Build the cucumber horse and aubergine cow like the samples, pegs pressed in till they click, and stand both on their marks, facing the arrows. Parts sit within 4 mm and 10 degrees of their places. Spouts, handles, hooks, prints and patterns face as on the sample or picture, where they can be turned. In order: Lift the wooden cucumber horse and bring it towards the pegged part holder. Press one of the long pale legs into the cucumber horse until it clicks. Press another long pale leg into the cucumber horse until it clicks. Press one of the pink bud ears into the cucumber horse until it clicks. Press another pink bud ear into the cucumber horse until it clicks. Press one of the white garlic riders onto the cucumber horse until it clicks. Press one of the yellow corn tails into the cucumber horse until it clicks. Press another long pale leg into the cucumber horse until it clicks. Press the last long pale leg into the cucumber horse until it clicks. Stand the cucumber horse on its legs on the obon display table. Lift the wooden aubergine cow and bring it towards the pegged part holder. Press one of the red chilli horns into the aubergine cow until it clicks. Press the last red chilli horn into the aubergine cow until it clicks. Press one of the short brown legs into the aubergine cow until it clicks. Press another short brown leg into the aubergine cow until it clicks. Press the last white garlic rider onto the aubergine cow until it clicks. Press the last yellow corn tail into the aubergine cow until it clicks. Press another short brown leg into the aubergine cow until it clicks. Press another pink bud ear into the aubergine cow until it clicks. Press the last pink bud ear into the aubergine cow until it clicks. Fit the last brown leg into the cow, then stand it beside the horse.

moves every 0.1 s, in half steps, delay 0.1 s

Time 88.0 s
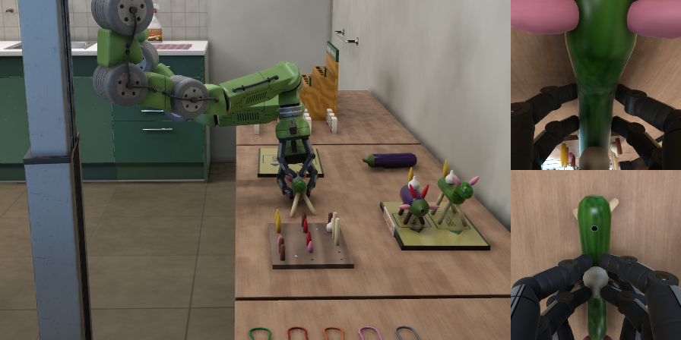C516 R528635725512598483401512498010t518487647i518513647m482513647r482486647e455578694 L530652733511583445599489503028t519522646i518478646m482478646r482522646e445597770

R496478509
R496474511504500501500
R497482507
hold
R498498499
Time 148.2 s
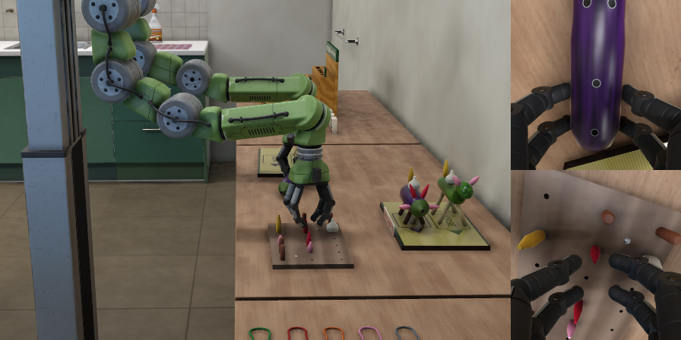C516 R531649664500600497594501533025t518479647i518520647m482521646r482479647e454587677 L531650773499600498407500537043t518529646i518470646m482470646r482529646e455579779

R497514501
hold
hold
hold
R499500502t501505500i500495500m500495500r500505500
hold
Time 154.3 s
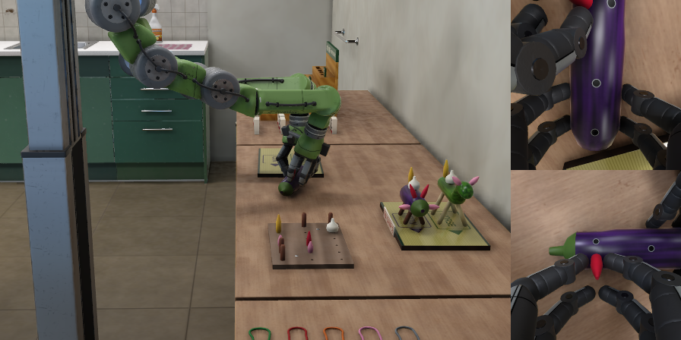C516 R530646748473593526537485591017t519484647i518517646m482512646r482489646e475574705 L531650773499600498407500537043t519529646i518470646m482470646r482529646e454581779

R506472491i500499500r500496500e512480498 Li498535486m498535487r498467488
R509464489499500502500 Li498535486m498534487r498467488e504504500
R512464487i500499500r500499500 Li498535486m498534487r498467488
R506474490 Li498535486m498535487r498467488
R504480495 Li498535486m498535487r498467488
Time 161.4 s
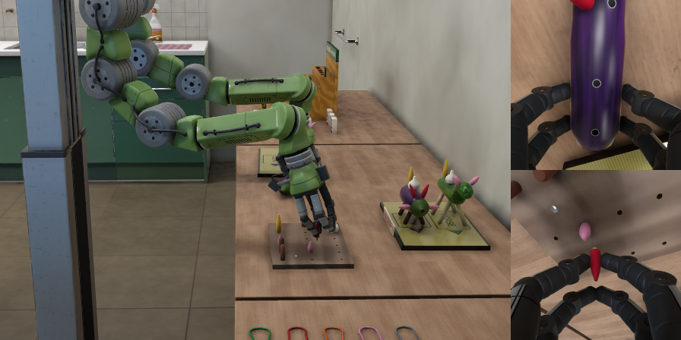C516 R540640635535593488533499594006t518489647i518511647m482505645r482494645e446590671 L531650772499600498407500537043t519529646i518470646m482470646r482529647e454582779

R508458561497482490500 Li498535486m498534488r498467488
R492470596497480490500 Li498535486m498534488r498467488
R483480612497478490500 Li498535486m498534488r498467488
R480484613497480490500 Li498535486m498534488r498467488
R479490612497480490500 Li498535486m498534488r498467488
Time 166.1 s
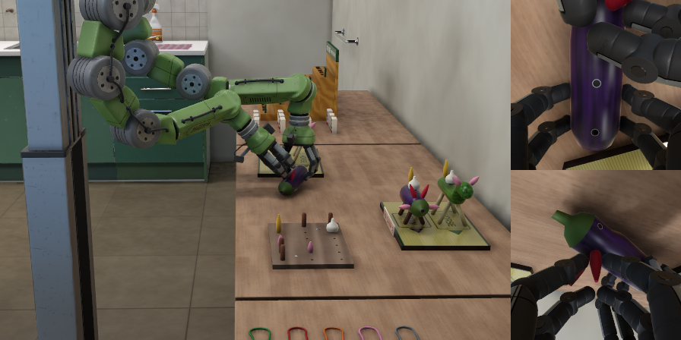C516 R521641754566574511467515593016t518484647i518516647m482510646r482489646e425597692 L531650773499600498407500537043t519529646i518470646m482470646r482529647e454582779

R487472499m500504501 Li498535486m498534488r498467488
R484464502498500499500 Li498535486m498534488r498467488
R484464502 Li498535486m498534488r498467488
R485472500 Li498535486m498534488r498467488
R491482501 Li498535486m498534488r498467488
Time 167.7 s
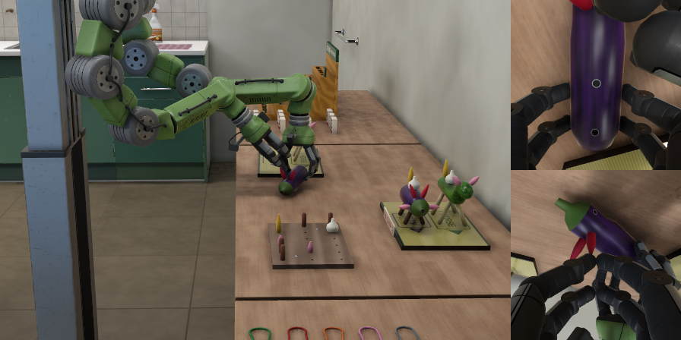C516 R518633755566574511467516593000t518494647i518508648m482507647r482492647e424595692 L531650773499600498407500537043t519529646i518470646m482470646r482529647e454582779

R498502499r500505498 Li498535486m498534488r498467488
R501512498i500493497 Li498535486m498534488r498467488
R504522495t500505498i500492497m500494497r500506498 Li498535486m498534488r498467488
R506526496 Li498535486m498534488r498467488
R505532493t501512494i500480490m500483491r500517491 Li498535486m498534488r498467488
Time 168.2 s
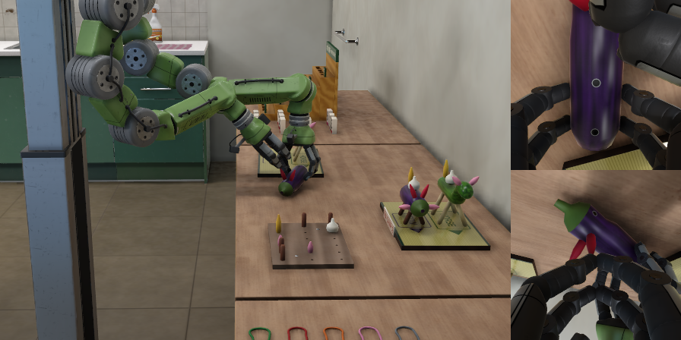C516 R518635755567574511467516593000t518496646i518507648m482506647r482493647e424596692 L531650773499600498407500537043t519529646i518470646m482470646r482529647e455582779

R504534495t501519489i500469481m500472482r500528482 Li498535486m498534488r498467488
Rt501521487i500465476m500468478r500532478 Li498535486m498534488r498467488
Rt501519488i500466477r500531479 Li498535486m498534488r498467488
R505530498m500469479 Li498535486m498534488r498467488
R503526499r500530481 Li498535486m498534488r498467488
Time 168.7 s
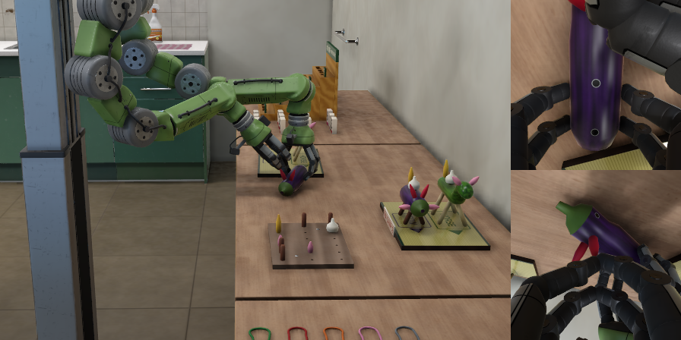C516 R518636755567574511467516593000t517498643i518507647m482505646r482495646e425596692 L530650773500600498407500537043t519529646i518470646m482470646r482529647e455582779

R496512499t501511494i500476485m500479486r500521487 Li498535486m498534488r498467488
R489494496t501495501i500496496m500498497r500502497 Li498535486m498534488r498467488
R484474470502504501500t501484503i500511500m500513501r500488501 Li498536486m498534488r498467488
R483456439506510502500t501485502i500513500m500514501r500487501 L498494499i498536486m498534488r498467488
R483462409511524511500 L496478499i498535486m498534488r498467488
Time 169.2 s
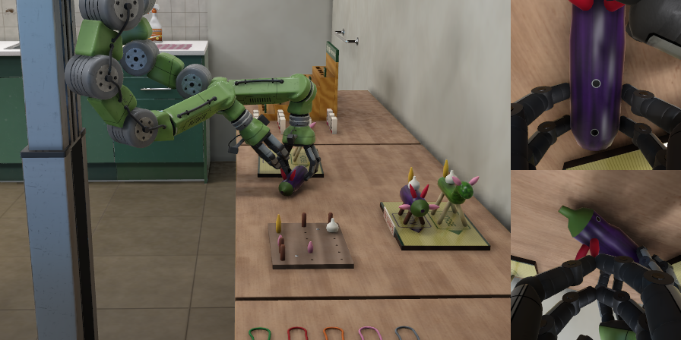C516 R517633751566575510469515594007t518487646i518510646m482510645r482490645e421596688 L531650773499600498407500537043t519529646i518470646m482470646r482529647e455582779

R488476392515536517500i500506501r500494501 L495462496498496499500i498536486m498534488r498467488
R493486385517548522500 L496446488486484498500i498536486m498534488r498467488
R496492386518558525500 L499438480474468500500i498536486m498534488r498467488
R498496387518562525500 L503442477464456503500i498536486m498534488r498467488
R500496388515564521500 L503454477457452504500i498536486m498534488r498467488
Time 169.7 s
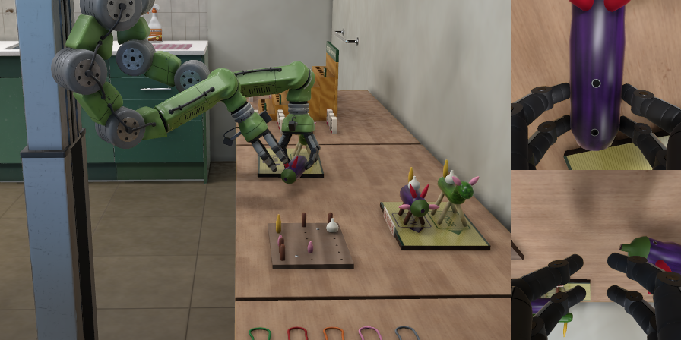C516 R514628722553585498506498600023t518481646i518519647m482519646r482481647e418594684 L531638769501599486403504522043t519529646i518470646m482470646r482529647e453578781

R499498385513566520500 L500462474454450507500i498536486m498534488r498467488
R499500385510568519500 L500462472455450510500i498535486m498534488r498467488
R497502384506568517500 L500464472455452514500i498535486m498534488r498467488
R499502385505568515500 L499466470454454518500i498536486m498534488r498467488
R499504385502568512500 L500468468452458522500i498536486m498534488r498467488
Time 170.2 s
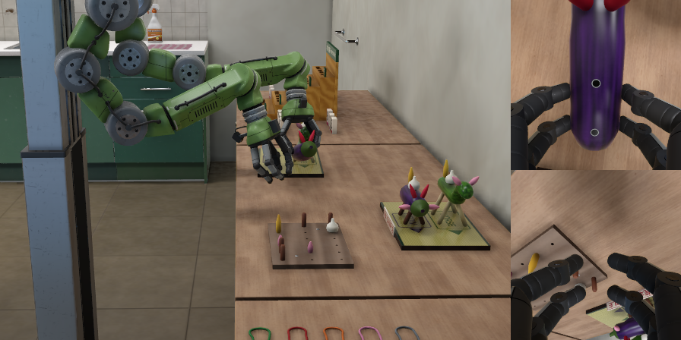C516 R514629692532593482561494579023t518481646i518519647m482519646r482481647e423592684 L532628761508586450403495477043t519529646i518470646m482470646r482529647e450575785

R501504386498570510500 L500468468452460524500i498536486m498534488r498467488
R499506385494570509500 L502468468451462525500i498536486m498534488r498467488
R500506383493570508500 L500470468451464530500i498535486m498534488r498467488
R500508383489568506500 L500472468451468532500i498535486m498534488r498467488
R501510386488568504500 L501472466450472534500i498535486m498534488r498467488
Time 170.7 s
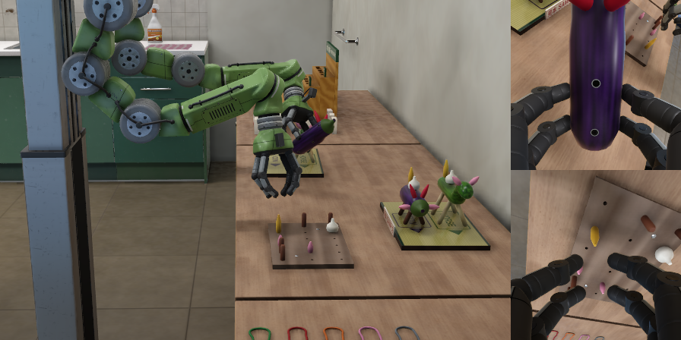C516 R514631662508594468596501528023t518481646i518519647m482519646r482481647e435590682 L533620752513560421422457454043t519529646i518470646m482470646r482529647e449574788

R501514386484568502500 L502474464451476536500i498536486m498534488r498467488
R501514386480566501500 L502474464450478538500i498535486m498534488r498467488
R499518385481558499500 L500474463449482540500i498535486m498534488r498467488
R498524392482546497500e530498480 L500474461449486540500i498535486m498534488r498467488e510516497
R497538421486530497500e529488475 L500474461449490540500t500475491i498535486m498534488r498467488e511526494
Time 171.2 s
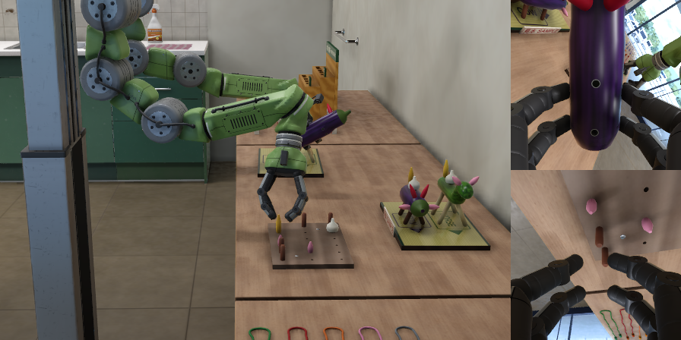C516 R514635631485589457596502472023t518481646i518519647m482519646r482481647e449589675 L534612742517524404454416471043t519529646i518470646m482470646r482529647e451576788

R497550454492516499500e512490487 L499476461449494542500i498535486m498534488r498467488e512528492
R497548480e507494494 L499476461449498542500i498535486m498534488r498467488e518524488
R498538495498502499500e503498497 L501478460449502542500i498535486m498534488r498467488e519526486
R499520502 L501476455450504538500i498535486m498534488r498467488
L502478451455506536500i498535486m498534488r498467488
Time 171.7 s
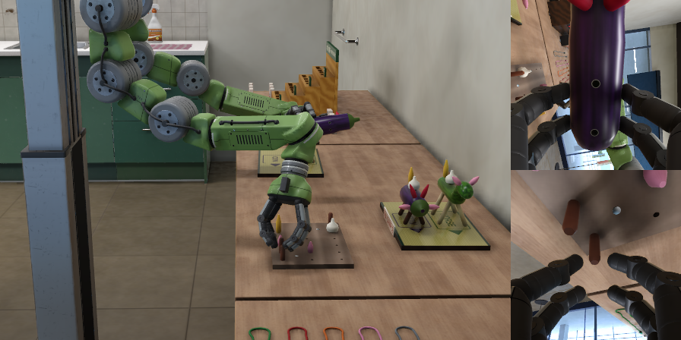C516 R513647622480587454592500461023t518481646i518519647m482519646r482481647e451587673 L535605731518485403491401513043t519529646i518470646m482470646r482529647e454582785

L502484453469506524500i498535486m498534488r498467488
L500492461484504513500i498535486m498534488r498467488
L498496478494502504500i498535486m498534488r498467488
Li498535486m498534488r498467488
Li498535486m498534488r498467488
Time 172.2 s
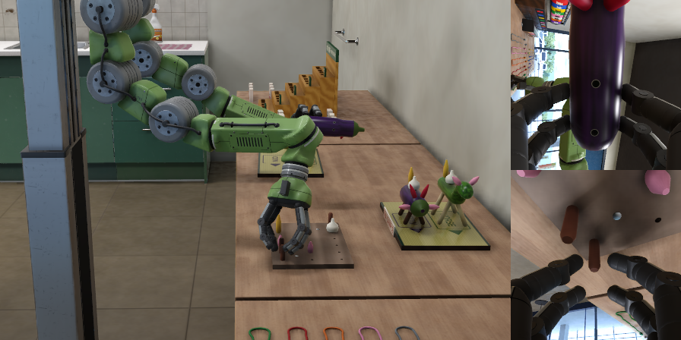C516 R514647622481587454592500461023t518481646i518519647m482519646r482481647e451587673 L536602721518469407508406533043t519529646i518470646m482470646r482529647e458583781

L497498503i498535486m498534488r498467488
Li498535486m498534488r498467488
Li498535486m498534488r498467488
Rt500504500i500495500m500496500r500505500 Li498535486m498534488r498467488
R497502501 Li498535486m498534488r498467488
Rt500504501i500494500m500496501r500505500 Li498535486m498534488r498467488
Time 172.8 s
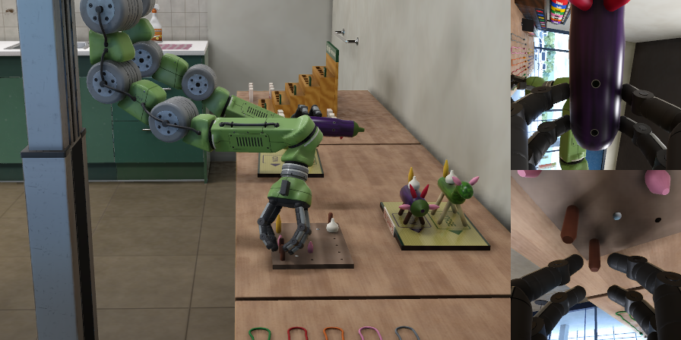C516 R514647622481587454592500461019t518483646i518517647m482518646r482483647e451587673 L536603721518469407507406532043t519529646i518470646m482470646r482529647e458583781

Rt500504501i500494500m500496501r500506500 Li498535486m498534488r498467488
Rt500505500i500494500m500495500r500505500 Li498535486m498534488r498467488
Rt500506500i500494500m500494500r500506500 Li498535486m498534488r498467488
Rt500501500i500499500m500494500r500506500 Li498535486m498534488r498467488
Ri500499499m500494500r500506500 Li498535486m498534488r498467488
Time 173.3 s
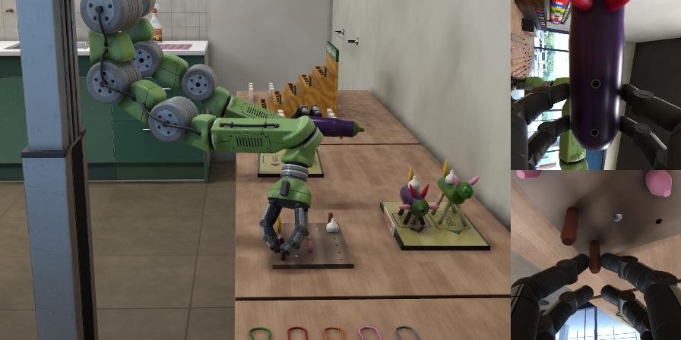C516 R514647623481587454592500461008t518488648i518512648m482511647r482491647e451587673 L536602721518469407507406532043t519529646i518470646m482470646r482529647e458583781

Rt500503498i500496498m500496499r500502499 Li498535486m498534488r498467488
Rt500508497i500490496m500494497r500506497 Li498535486m498534488r498467488
R497494501t500512495i500484493m500488493r500512493 Li498535486m498534488r498467488
R497484501t500514494i500480491m500485491r500516491 Li498535486m498534488r498467488
R499470504m500485492r500515492 Li498535486m498534488r498467488
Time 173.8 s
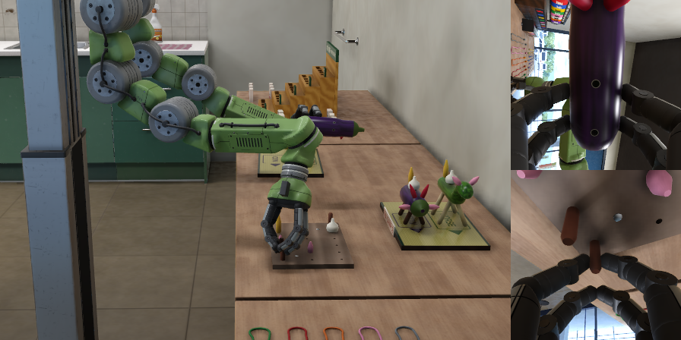C516 R513647623481587454592500461006t518489647i518511647m482506646r482495646e451587673 L536603721518469407507406532043t519529646i518470646m482470646r482529647e458583781

R500456506m500486493 Li498535486m498534488r498467488
R504442521506494500500t500510496i500486494m500491496r500509496 Li498535486m498534488r498467488
R512428544515488500500t500507498i500490497m500495498r500505498 Li498535486m498534488r498467488
R518420563525478497500t500508497i500488496m500493497r500507497 Li498535486m498534488r498467488
R521420575535470495500t500509496i500486494m500491496r500509496 Li498535486m498534488r498467488
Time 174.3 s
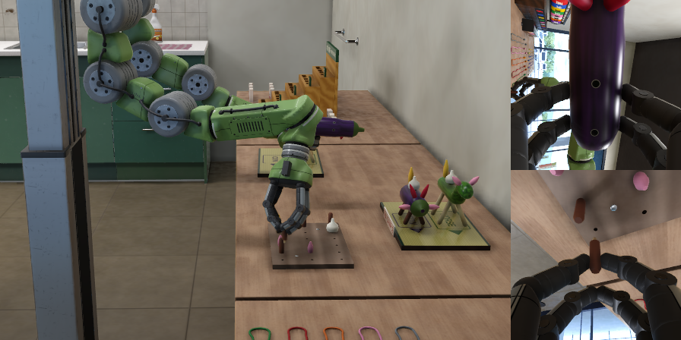C516 R516633629484590459595502467006t518489647i518511647m482507646r482495646e450582674 L536603721518469407507406532043t519529646i518470646m482470646r482529647e458583781

R523424583540464492500t500510495i500484493m500489495r500511495 Li498535486m498534488r498467488
R524428585541462490500t500512495i500482492m500488494r500512494 Li498535486m498534488r498467488
R524430585539460488500i500481491m500486493r500514493 Li498535486m498534488r498467488
R524434585538460487500t500513495i500480491 Li498535486m498534488r498467488
R525434588535460484500m500486493r500514493 Li498535486m498534488r498467488
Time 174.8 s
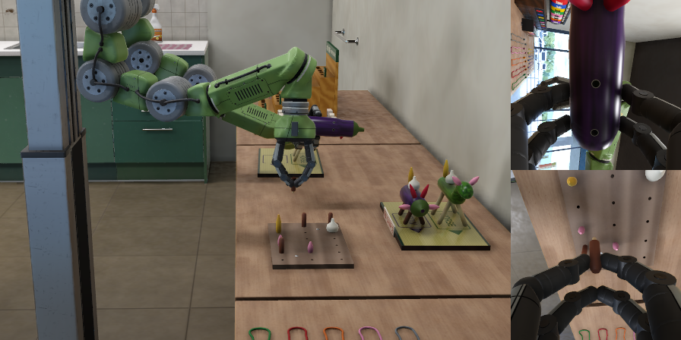C516 R523614651502599489600498501005t518489647i518511647m482506645r482495645e449573675 L536602721518469407507406533043t519529646i518470646m482470646r482529647e458583781

R524436590534460479500 Li498535486m498534488r498467488
R524438591535460477500 Li498535486m498534488r498467488
R524440591534460475500 Li498535486m498534488r498467488
R525444592530460473500 Li498535486m498534488r498467488
R525448594529462471500 Li498535486m498534488r498467488
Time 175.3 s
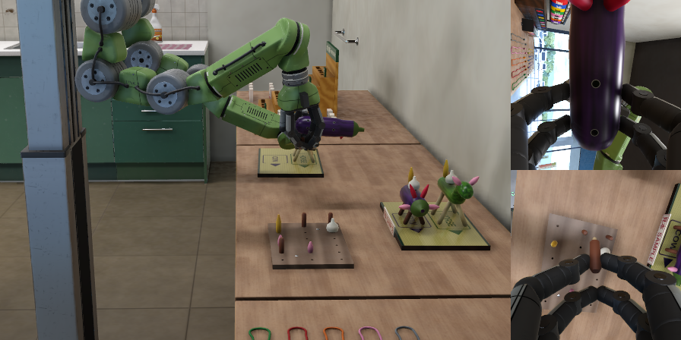C516 R530598675519596522591474533005t518489647i518511647m482506645r482495645e450572676 L536602721518469407507406532043t519529646i518470646m482470646r482529647e458583781

R524452596526468472500 Li498535486m498534488r498467488
R521462597520476478500 Li498535486m498534488r498467488
R515480586512484486500 Li498535486m498534488r498467488
R505502562 Li499535486m498534488r498467488
R498512536 Li499535486m498534488r498467488
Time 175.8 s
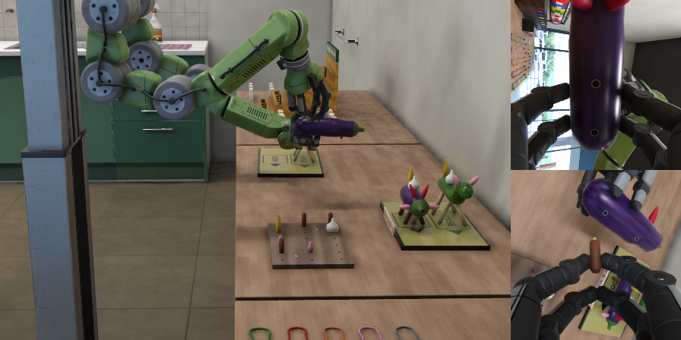C516 R536589699529586542575453546005t518489647i518511647m482506645r482495645e453577680 L536603721518469407507406532043t519529646i518470646m482470646r482529647e458583781

R496508516t500511495i500483493m500488495r500512495 Li499535486m498534488r498467488
Rt500508497i500488495m500493497r500507497 Li499535486m498534488r498467488
Rt500506497i500490496m500495498r500505498 Li499535486m499534488r498467488
Li499535486m499534488r499467488
R500500504 Li499535486m499534488r499467488
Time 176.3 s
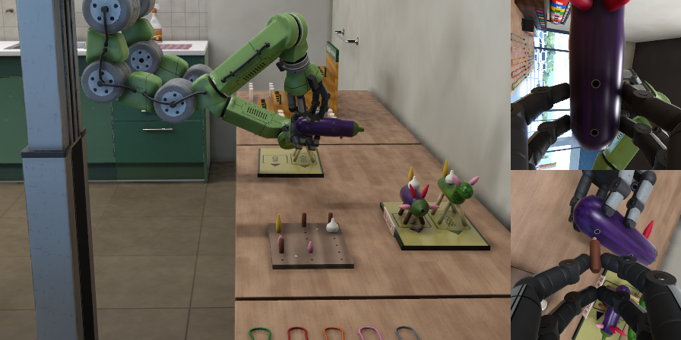C516 R536591702529586543575452545006t518489647i518511647m482507646r482495646e452578680 L536602721518469407507406532043t519529646i518470646m482470646r482529647e458583781

R502502512499502497500 Li499535486m499534488r499467488
R500504515 Li499535486m499534488r499467488
R497506514 Li499535486m499534488r499467488
R496506509 Li499535486m499534488r499467488
R496508509 Li499535486m499534488r499467488
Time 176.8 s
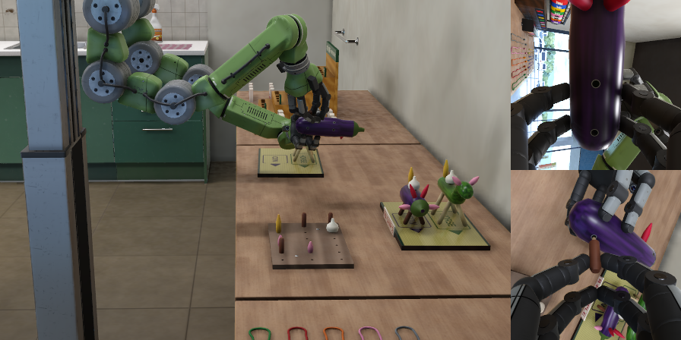C516 R536592705530586542575451545006t518489647i518511647m482507646r482495646e452579681 L536602721518469407507406533043t519529646i518470646m482470646r482529647e458583781

R497506507 Li499535486m499534488r499467488
Li499535486m499534488r499467488
Li499535486m499534488r499467488
R497498501 Li499535486m499534488r499467488
Li499535486m499534488r499467488
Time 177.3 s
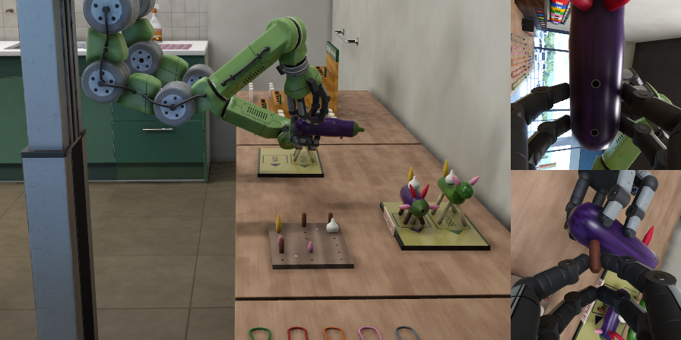C516 R536593706530586542575451545006t518489647i518511647m482507646r482495646e451580682 L536603721518469407507406532043t519529646i518470646m482470646r482529647e458583781

Rt500510496i500485493m500490495r500510495 Li499535486m499534488r499467488
R497500501t500513494i500482491m500486493r500513493 Li499535486m499534488r499467488
R496504505i500482491 Li499535486m499534488r499467488
R496508509i500482492 Li499535486m499534488r499467488
R496510511t501514494i500480491m500485493r500515493 Li499535486m499535488r499467488
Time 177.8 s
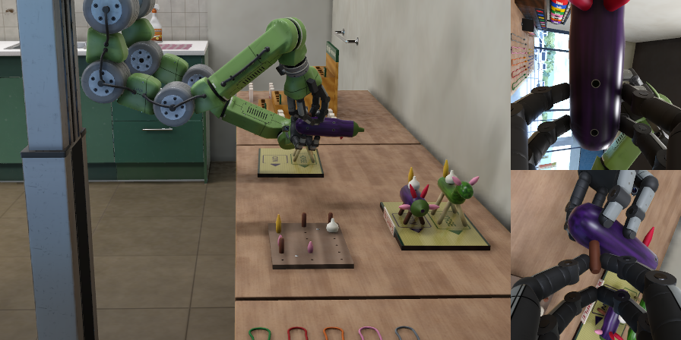C516 R536594707530586542575451545005t518489647i518510647m482507645r482495645e451580682 L536603722518469407507406532043t519529646i518470646m482470646r482529647e458583781

R495512513499500502500t501516493i500477489m500482491r500518491 Li499535486m499535488r499467488
R495512513t501518491i500474486m500478488r500521488 Li499535486m499535488r499467488
R496510511t500520490i500471484m500476486r500524486 Li499536486m499535488r499467488
Rt500522489i500468482m500473484r500527483 Li499536486m499534488r499468488
Rt501524487i500466479m500470481r500529480 Li499536486m499535488r499468488
Rt501524487 Li499536486m499535488r499468488
